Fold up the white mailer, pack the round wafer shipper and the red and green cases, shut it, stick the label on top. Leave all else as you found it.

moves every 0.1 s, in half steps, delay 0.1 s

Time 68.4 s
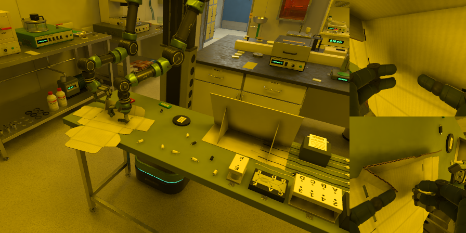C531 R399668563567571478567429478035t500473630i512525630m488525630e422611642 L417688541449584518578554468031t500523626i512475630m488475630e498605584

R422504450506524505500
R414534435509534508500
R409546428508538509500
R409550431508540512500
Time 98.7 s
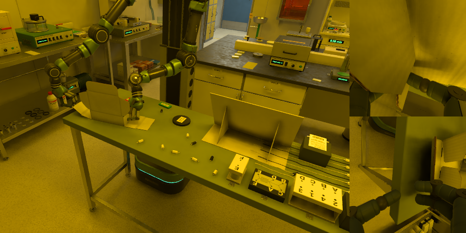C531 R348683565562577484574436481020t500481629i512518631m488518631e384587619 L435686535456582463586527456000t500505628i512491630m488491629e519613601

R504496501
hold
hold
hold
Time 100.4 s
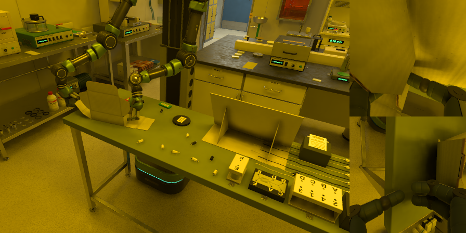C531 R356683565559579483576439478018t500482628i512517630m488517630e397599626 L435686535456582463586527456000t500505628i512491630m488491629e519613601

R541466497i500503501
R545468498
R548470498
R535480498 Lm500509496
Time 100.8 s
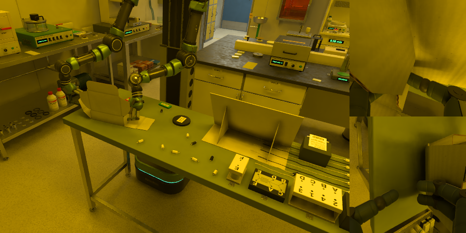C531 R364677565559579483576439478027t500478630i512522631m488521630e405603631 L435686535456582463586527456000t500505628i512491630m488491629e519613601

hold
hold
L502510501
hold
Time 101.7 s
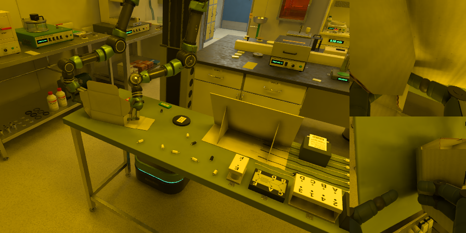C531 R369675564559579483575438478035t500473630i512526631m488525630e407605632 L435686535456582463586527456000t500505628i512491630m488491629e519613601

R562498491496502502500i500507499
R568496489489500504500i500505500
R574500491482500506500m500501500
R580502490477500507500i500501501
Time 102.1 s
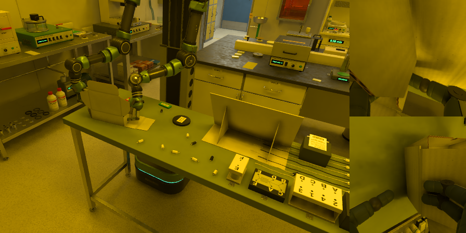C531 R380675562557579478577439481042t500471630i512532630m488528630e416609638 L435686535456582463586527456000t500505628i512491630m488491629e519613601

R581502486471500507500i500500501
R567504487473502514500t500501500i500496501m500498500
R543508491477504525500i500500502m500500501
R521514496482508535500t500506498i500500502m500496499
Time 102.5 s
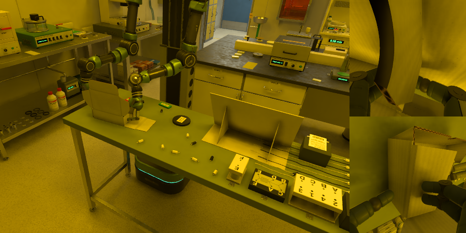C531 R391675560550579465582443489039t500471630i512527628m488527630e426613648 L435686535456582463586527456000t500506628i512491630m488491629e519613601

R508514499484512539500t500513494i500495500m500491497
R503514500487514541500t500509496i500496500m500493498
R500512500489514542500t500504499i500497501m500497500
R498518499491512539500t500496502i500500502m500502501
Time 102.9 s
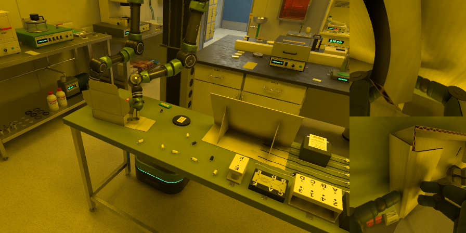C531 R392677559527585455592463487026t500481626i512526628m488521629e433614657 L435686535456582463586527456000t500506628i512491630m488491629e519613601

R497530497498510532500
R496540499501508521500
R494546501503506513500t500499501
R495550503
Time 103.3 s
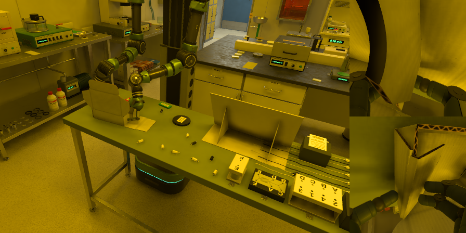C531 R392680558513587453596476482034t500477628i512533627m488523629e434614660 L435686535456582463586527456000t500506628i512492630m488491629e518613601

R492552507
R491554508503500503500
hold
R488546511505498504500
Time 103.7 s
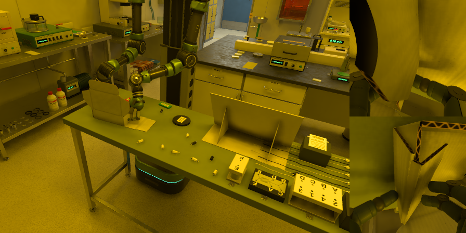C531 R392681557514586452595475482038t500477628i512538626m488527627e434614659 L436686535455582463586527456000t500506628i512492630m488491630e518613600

R488544511505498504500
R488544511505498504500
R490542512505498504500
R490542512505498504500
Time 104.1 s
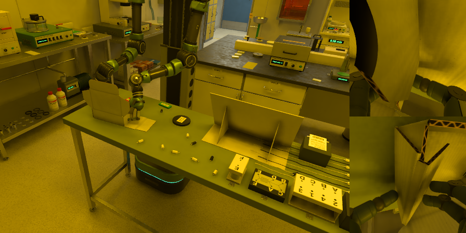C531 R391682557516586452595473483040t500477628i512539627m488529627e434614658 L436686535455582463586527456000t500506628i512492630m488491630e518613600

R489542514
R489542514505500504500
hold
R490540512503498505500
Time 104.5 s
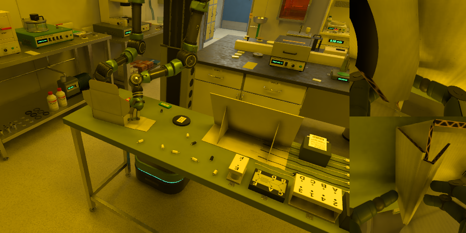C531 R391682558518585451594471484042t500477628i512541628m488531628e433614658 L436686535455582463586527456000t500506628i512492630m488491630e518613601

R488540511503498505500
R488540511505498504500
R490540512505498504500
R490540512
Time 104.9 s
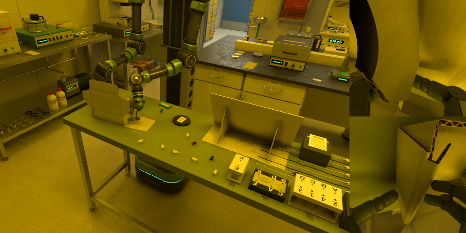C531 R390682558520585451594469485043t500477628i512542629m488532629e433614658 L436686535455582463586527456000t500506628i512492630m488491630e518613601

hold
hold
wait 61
R495532509
R501526506t500499500m500492501 Lt500496499i500509493m500507497
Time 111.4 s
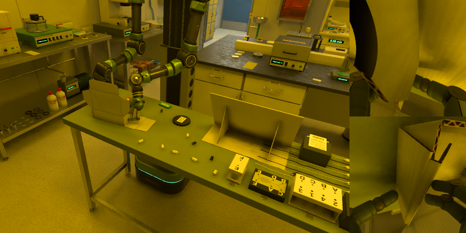C531 R390682558520585451594469485043t500477628i512542629m488532629e433614658 L436686535455582463586527456000t500506628i512492630m488491630e518613601

R503520503t500496501i500485501m500494501 L497504500t500499500i500503498m500503499
R504516501t500494501m500496501 L499500502t500501500i500499500m500499500
Ri500486501 L499496502t500502500i500498500m500498500
R500516503i500485501m500498501 L499492502t500503500i500497499m500497500
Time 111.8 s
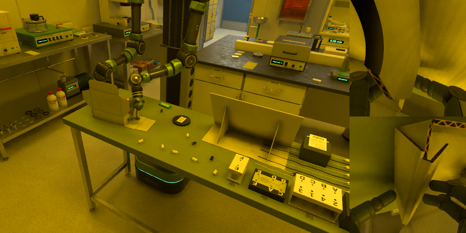C531 R391681558520586452594470485045t500472629i512539629m488529630e433614658 L435686535456582464586527456001t500507629i512490631m488489630e519613601

Ri500483501m500498501 L503478503t500504500i500496499m500496500
Ri500481501m500498501 L506462502t500515500i500488500m500488500
Ri500480501m500498501 L507452503t500515500
Ri500479499m500499500 L509450505t500512501
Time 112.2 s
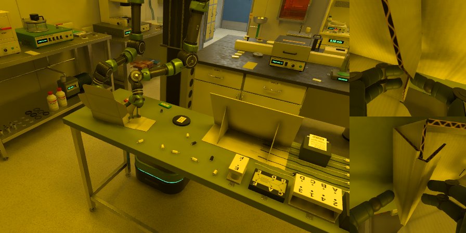C531 R392681557520586452594470485044t500471629i512537630m488527631e433614658 L436681535456582464586527456015t500516629i512484630m488483630e520613601

R495520503i500478499m500501500 L507450503m500497500
Ri500477498 L507454503503498500500t500500501i500500501
Rt500502500i500491499m500498499 L507468501513492503500t500496498i500503499m500503499
Rt500507498i500497498m500495498 L508486499523484506500t500497500i500502500m500503500
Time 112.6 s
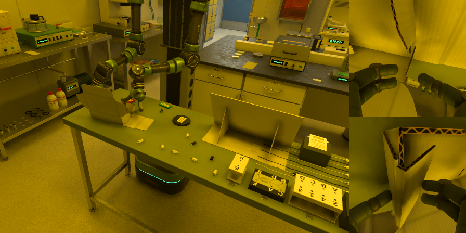C531 R391681557519586452594471485042t500469629i512529631m488527631e433614658 L438672536456583466586528458028t500523629i512478631m488478630e523613603

R499518504500500503500t500510497i500496498m500492498 L509498495532478508500t500496498i500503499
R499516504t500510496m500493498 L509502495536476509500t500500501i500500501m500501501
Rt500508498m500496499 L511504496539476509500
Rt500505499i500495500 L513502497538476510500
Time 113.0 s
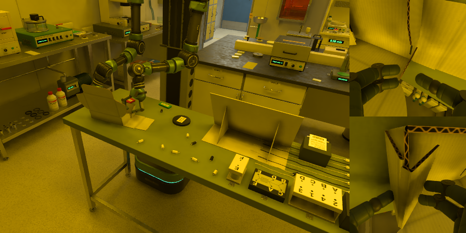C531 R391682557519586452595471485038t500473628i512532629m488523629e433614658 L440672535456587477589540478023t500521629i512480631m488480630e520613600

Rt500504499m500498499 L513502497536476509500
Rt500503499i500496500 L511504496536476509500t500501500i500499500m500499500
Rt500503500m500499500 L509506495538476507500
Ri500497501 L511506496539476509500t500501500
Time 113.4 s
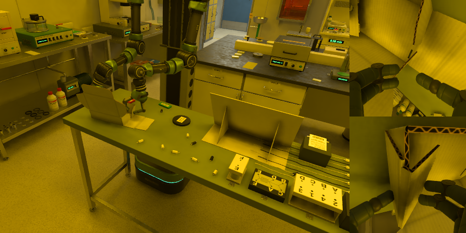C531 R391682557519586452595471485038t500472628i512532629m488523629e433614658 L442673535453588491588547502025t500522630i512479631m488479631e518612596

Rt500503500 L511506496538476510500
L510508498536476509500
L510510498536478509500
Rt500502500m500499500 L508508496536478509500
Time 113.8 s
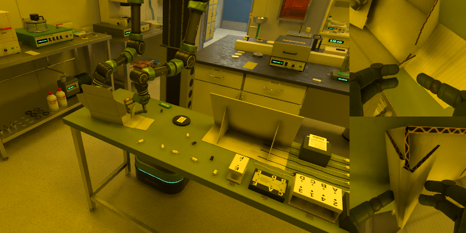C531 R391682557518586452595471485039t500472629i512533630m488523629e433614658 L443674535448586504583549526026t500522630i512479631m488479631e516611591

L508510496538476510500
Ri500497501 L508510496538476510500t500501500i500499500m500499500
L508512499538476507500
L508512499538478507500
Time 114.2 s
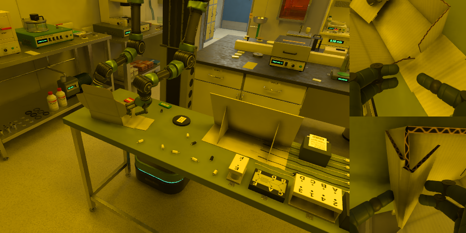C531 R391682557518586452595471485039t500472629i512533630m488523629e434614659 L444676534443581514576546546027t500522630i512479631m488479631e515610587

L508512499538476507500
L508510499536476509500
L510510500536476509500
L512510502536476509500
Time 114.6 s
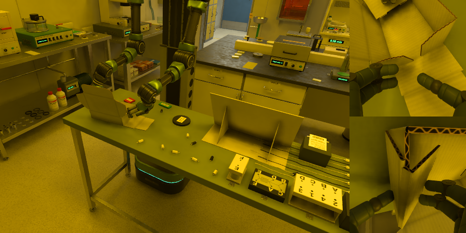C531 R391682557518586452595472485039t500472629i512533630m488523629e434614659 L445678534435572524564534569028t500523630i512478631m488478631e514608580

L512508502536476509500
L513506503536476509500t500501500i500499500m500499500
L513504503536476509500
L516502505536476509500
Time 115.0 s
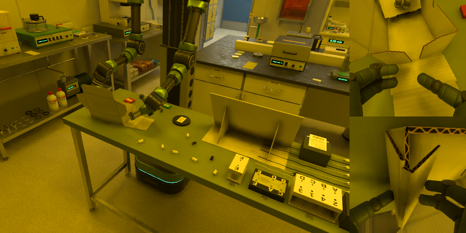C531 R391682557518586452595472485039t500472629i512533630m488523629e434614659 L447679535427562529551520584029t500523630i512477631m488477631e515607574

L519500508536476509500
L519496508535478508500
L513496506525484505500
hold
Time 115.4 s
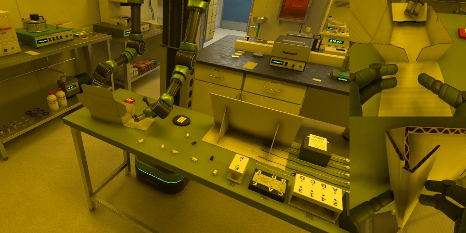C531 R391682557518586452595472485039t500472629i512533630m488523629e434614659 L450678536421552531538503592029t500524630i512477631m488477631e516606572

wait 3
L502500501
Lt500504502i500497502m500497502
Lt500522510i500479510m500479510
Lt500549511i500449511m500449511
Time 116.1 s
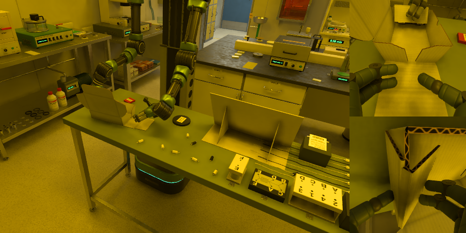C531 R391682557518586452595472485039t500472629i512533630m488523629e434614659 L450678536420552531537502593033t500526631i512476632m488476632e516606571

Lt500566499i500430498m500430498
Lt500557489i500439487m500439487
Lm500464485
Lt500517490
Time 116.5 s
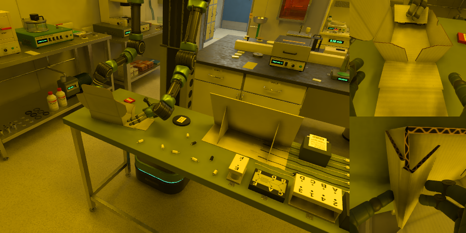C531 R391682557518586452595472485039t500472629i512533630m488523629e434614659 L450678536420552531537502593126t500592634i512406634m488406634e516606571

hold
hold
L476508517500498500500
L453518529500496500500
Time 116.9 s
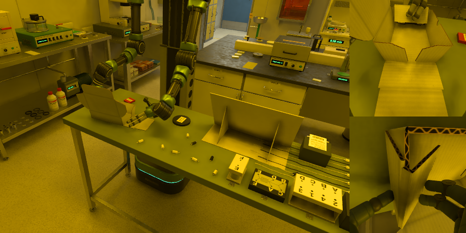C531 R391682557518586452595472485039t500472629i512533630m488523629e434614659 L450678536420552531537502593126t500602628i512398629m488398629e516606572

L441522535
L445520527
L451516522500498500500
L456512519
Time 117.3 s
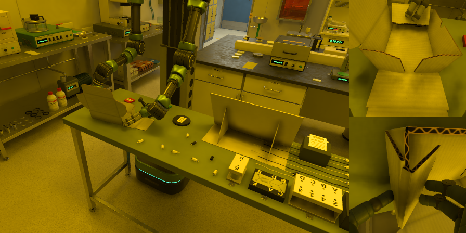C531 R391682557518586452595472485039t500472629i512533630m488523629e434614659 L440682541420552530536502593126t500602628i512398629m488398629e512605571

L463508517
L471504513t500495503i500505503m500505503
L484500507t500487509i500513508m500513508
L495498503t500487509i500513508m500513508
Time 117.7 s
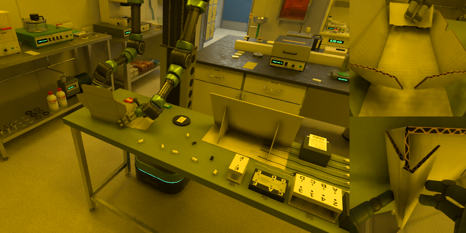C531 R391682557518586452595472485039t500472629i512533630m488523629e434614659 L434684544420552529535502594126t500599630i512401631m488401631e509604571

Lt500488508i500513508m500512508
L504496501t500502499i500498499m500511508
Lm500512508
Rm500498499 L503496503m500513508
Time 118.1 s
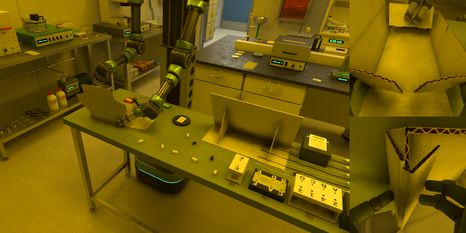C531 R391682557518586452595472485039t500472629i512533630m488523629e434614659 L434684544420552529535502594126t500591635i512408635m488413639e509604571

L503496503t500495503i500501500m500502500
L506496502t500490506i500504502m500502500
Lt500489506i500505503m500502500
Lt500491505i500505503m500506502
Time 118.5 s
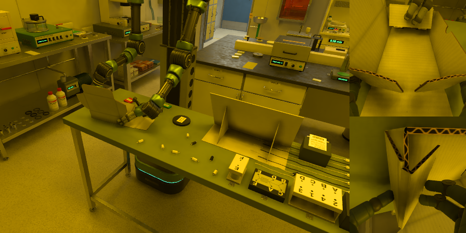C531 R391682557518586452595472485039t500472629i512533630m488523629e434614659 L434683544420552529535502594126t500590636i512408635m488420643e510605572

L503496500i500505503m500508503
Lt500493504i500506503m500509504
L503496500t500492504m500509504
L504496501t500491505m500510504
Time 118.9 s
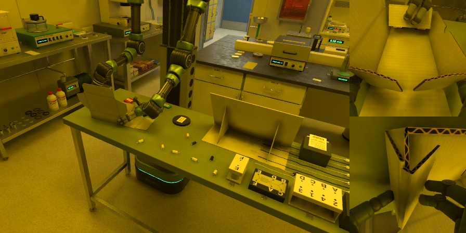C531 R391682557518586452595472485039t500472629i512533630m488523629e434614659 L435683544420552529535502593126t500588637i512412637m488422643e510605572

L506496499t500490505m500511504
L506496499t500490505m500512504
Li500505503m500512505
L503496500t500490505i500506503m500513505
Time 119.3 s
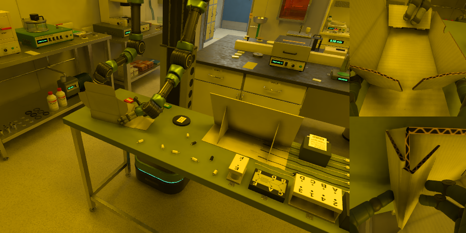C531 R391682557518586452595471485039t500472629i512533630m488523629e434614659 L435682544420552529536502593126t500585639i512414638m488422644e511605573

Lm500514505
Lt500489505i500504502m500515505
Lm500515505
hold
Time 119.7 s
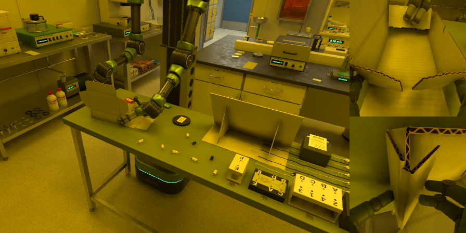C531 R391682557518586452595471485039t500472629i512533630m488523629e434614659 L435682544420552529536502593126t500585639i512418640m488424645e511605573

hold
hold
R502506504
R502502504 Lt500489506i500503502m500518506
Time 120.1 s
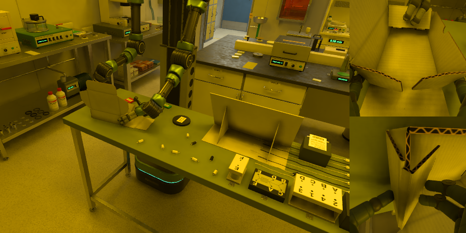C531 R391682557518586452595471485039t500472629i512533630m488523629e434614659 L435682544420552529536503593126t500584639i512419640m488424645e511605573

R502500504
R502498504i500495499 Lt500490505i500504502m500516505
hold
R500498503t500503499i500496499m500500501 Lt500485507i500507504m500521506
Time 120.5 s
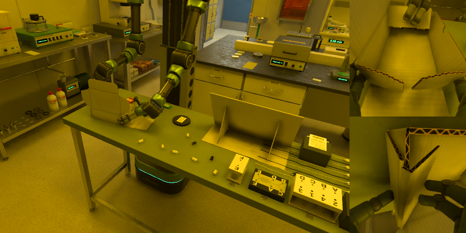C531 R391682557518586452595472485039t500471629i512533631m488522629e434614659 L436682544420552529536502593126t500585640i512422642m488426646e511605573

Lt500483508i500508504
R500500503m500501501
Lt500486506i500506503
Ri500499500 Li500504502m500518504
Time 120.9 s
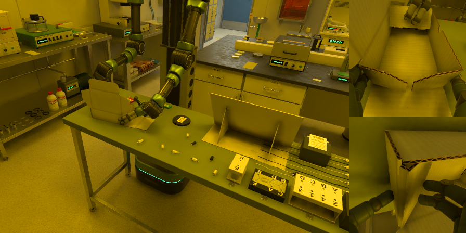C531 R391682558518586453595472485038t500472629i512531631m488522630e434614659 L436682544420552529536502593126t500580643i512428646m488431648e511605573

Rt500502500m500501501 Li500504502
Rt500503499i500498499 Lt500490504i500503501m500513503
R499500504502504504500t500508497i500493498m500496499 Lt500497501i500501500m500504501
R498500506502506507500t500515493i500488496m500490496 Lt500501500i500499500m500499500
R498500509502508510500t500518490i500485495m500488494
R498502509502508510500t500515492 Lt500499501
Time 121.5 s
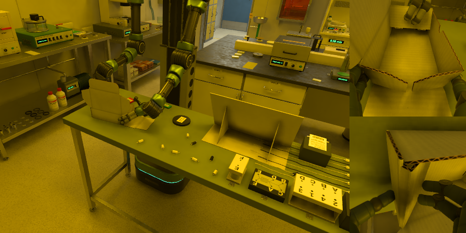C531 R391682558516587453595474483032t500475628i512528630m488520629e434614659 L436682544420552530536502593126t500582642i512428646m488430647e511605573

R501510511502506507500t500514494i500490498m500489496
R503518515t500511497m500490498 Lt500495502i500503501
R503526518t500510498i500495500 Lt500494503m500502501
R503526518t500510498i500495500m500492498 Lt500493503
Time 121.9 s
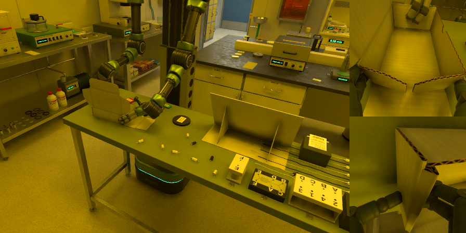C531 R390684560510588454595478479010t500486624i512514626m488510626e435614661 L436682544420552530536502593126t500585640i512426645m488429647e511605573

R503520513t500511497i500495500m500491497 Lt500492504i500503501
R503518513500500497500i500494499m500489496 Lt500491504i500503501
Rt500511495i500493498m500490497 Lt500491504
R504516511501500496500t500511494i500493497 Lt500490504i500504501
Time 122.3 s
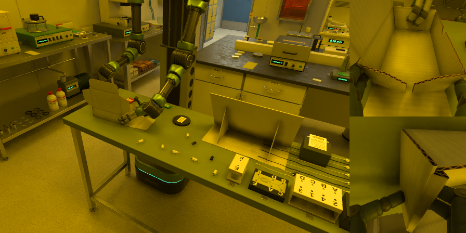C531 R389685561510587452595478480006t500489624i512513627m488510627e435614661 L436682544420552530536502593126t500583641i512426645m488429648e511605573

R504516511m500489496 Lt500496502i500505502m500499500
R502516510501498496500i500493497 Lt500494503i500508503m500503501
R501516511501498496500 Lt500489505i500512504m500509503
R501514511501498496500 Lt500481508i500517505m500514504
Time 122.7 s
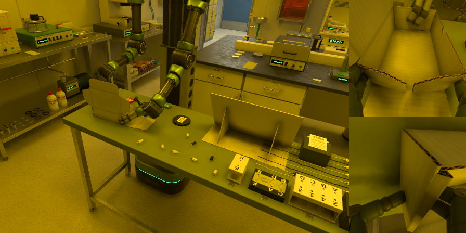C531 R389685561512587452595476480005t500490624i512513627m488511627e435614661 L436682544420552530536502593126t500584640i512428646m488429648e511605573

Lt500480508
R501514511501500496500 Li500514504m500511503
R500514510499500494500 Lt500482507m500510502
R500514510499498494500 Lt500483507i500513503
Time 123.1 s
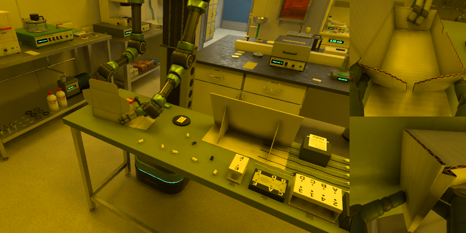C531 R389685561514587452595475481005t500490624i512513627m488511628e435614661 L436682544420552530536502593126t500583641i512430647m488431648e511605573

R500514510
R498514512501498496500 Li500512504m500509503
Lt500484506i500511503m500508502
Lt500486506i500510503m500507502
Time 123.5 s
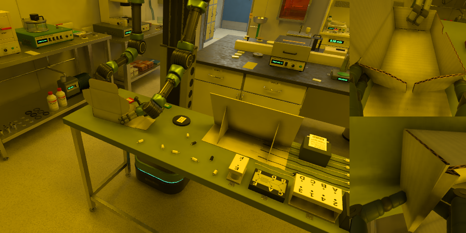C531 R389685561516586452594473482004t500491624i512513628m488511628e435614661 L436682544420552530536502593126t500583641i512430646m488431648e511605573

hold
Lt500484507i500512504m500509503
Rt500509496i500492496m500487494 Lt500483507
R501512508
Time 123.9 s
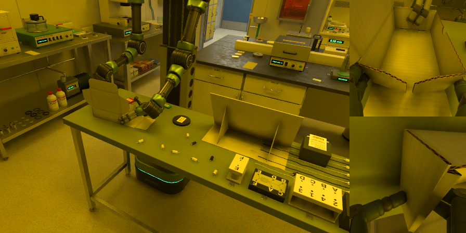C531 R389685562516586452594472482004t500491624i512513628m488511628e435614661 L436682544420552530536502593126t500583640i512429646m488431648e511605573

R501504506
R497496503 Lt500481507m500510502
R499494502 Lt500480508i500513504
Rt500511495i500491496m500486494 Li500514504m500511503
Rt500510495i500492496m500488494 Li500515504
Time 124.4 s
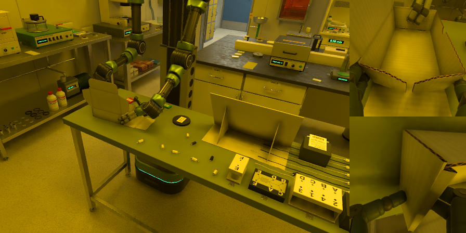C531 R388685562516586452594472482005t500490625i512513628m488511629e434614661 L435682544420552530536502593126t500582641i512429646m488431648e511605573

Rt500511494m500487494
Rt500512492i500491494m500487492
Rt500513492i500490494m500486492 Lt500482507i500513504m500510503
hold
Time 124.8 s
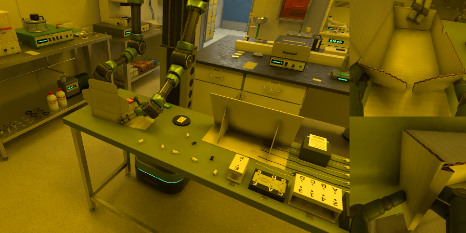C531 R388684562516586452594472482004t500490626i512513629m488510629e434614661 L436682544420552530536502593126t500582641i512430646m488431648e511605573

hold
Lt500491504i500506502m500505501
Lt500501500i500501500m500501500
Lt500502499i500499500m500499500
Rt500509495i500493496m500488494 Lt500502498i500498500m500497499
Rt500508497i500494497m500489495 Lt500502498i500496500m500495498
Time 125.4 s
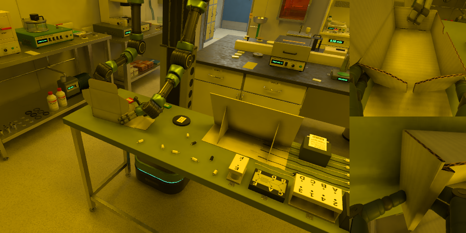C531 R388684562516586452594472482004t500490626i512513629m488510629e434614661 L435682544420552530536502593126t500586639i512428646m488430648e511605573

Lt500507494i500488494m500487492
Rt500508496m500489494 Lt500514490i500480487m500482489
Lt500511493i500484490m500484490
Lt500504497i500491493
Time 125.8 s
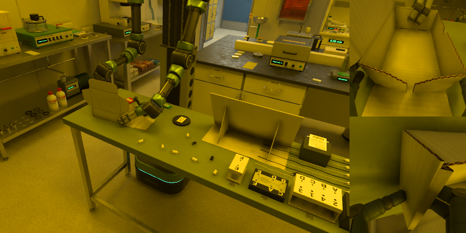C531 R389684562516586452594472482005t500490626i512513630m488511630e435614661 L435682544420552529535502594126t500596631i512411637m488414639e511605573

Lt500497502i500498498
Lt500494504
Lm500499499
L510498498m500499499
